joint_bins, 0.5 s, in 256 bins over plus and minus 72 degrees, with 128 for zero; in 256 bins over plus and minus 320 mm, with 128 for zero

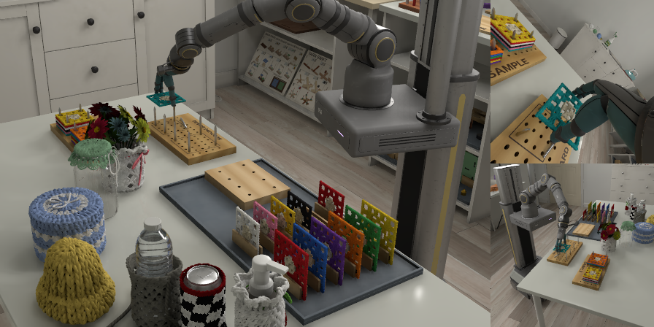R joints -16 52 -38 78 -9 39 74, 590 -174 104, 2 -2 -100, 31 -95 3, 80, tips 13 -4 105, 18 89 104, 3 88 105. Torso joints 485. Base. Camera 846 1655 828, -23 -86 -45, -97 25 1

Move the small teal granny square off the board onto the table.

159 144 137 96 134 131 109 205 128 128 128 128 128 128 128 128 128 128 128 128 128
